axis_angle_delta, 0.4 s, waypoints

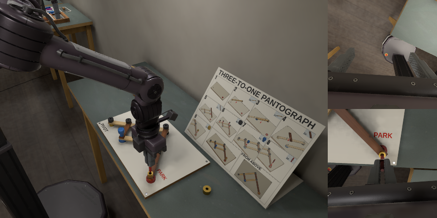R 161 -569 107, 0 0 -100, -21 -98 0, 7. L 429 291 355, 0 0 -100, 0 -100 0, 110. Base. Camera -227 -935 704, 63 50 -60, 61 -79 -1

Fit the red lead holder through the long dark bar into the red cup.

right position: 0.0 0.0 -1.0; gripper: 0.0
left position: 0.0 0.0 0.0
base: 0.0 0.0 0.0
